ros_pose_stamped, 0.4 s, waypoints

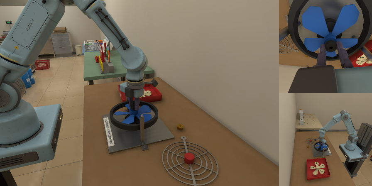R 516 -69 106, 0 0 -100, -45 89 0, 27. Base. Camera 356 -621 429, 28 87 -41, 95 -31 -2
pose: {position: {x: 0.5159, y: -0.0689, z: 0.1059}, orientation: {x: -0.230, y: 0.973, z: 0.001, w: 0.000}}
gripper: {position: 0.0266}
base: {forward: 0.0000, left: 0.0000, turn_left: 0.000}

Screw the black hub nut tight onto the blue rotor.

pose: {position: {x: 0.5102, y: -0.0705, z: 0.1048}, orientation: {x: -0.006, y: 1.000, z: 0.001, w: 0.001}}
gripper: {position: 0.0368}
base: {forward: 0.0000, left: -0.0001, turn_left: 0.000}
